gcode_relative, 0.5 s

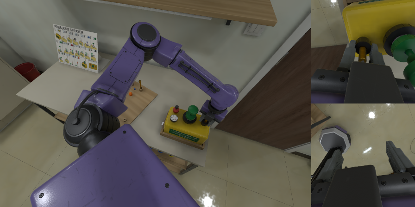R 416 -568 465, 0 0 -100, 0 -100 0, 94. L 472 95 176, 1 0 -100, -17 99 0, 32. Base. Head 48 56. Camera 98 53 748, 37 42 -83, 74 -67 0

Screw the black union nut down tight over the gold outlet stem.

T2 G91 G1 X-0.3 Y-0.2 Z0.0 A0.1 B0.0 C-5.8 S22.5
